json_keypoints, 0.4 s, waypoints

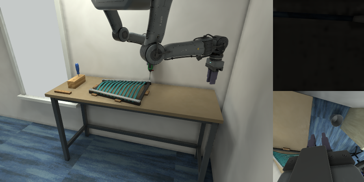R 299 -392 286, 0 0 -100, -61 -79 0, 23. L 534 251 202, 1 3 -100, 37 -93 -2, 46. Base. Camera -630 -729 641, 64 64 -42, 71 -71 0
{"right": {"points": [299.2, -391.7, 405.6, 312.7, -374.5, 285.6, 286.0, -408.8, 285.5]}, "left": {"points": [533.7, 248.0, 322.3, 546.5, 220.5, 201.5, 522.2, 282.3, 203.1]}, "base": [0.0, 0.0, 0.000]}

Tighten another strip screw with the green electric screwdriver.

{"right": {"points": [300.6, -391.4, 406.3, 314.4, -374.3, 286.3, 287.8, -408.6, 286.2]}, "left": {"points": [537.5, 253.7, 322.3, 547.4, 227.2, 202.3, 526.9, 280.1, 202.4]}, "base": [-0.1, 0.1, 0.000]}
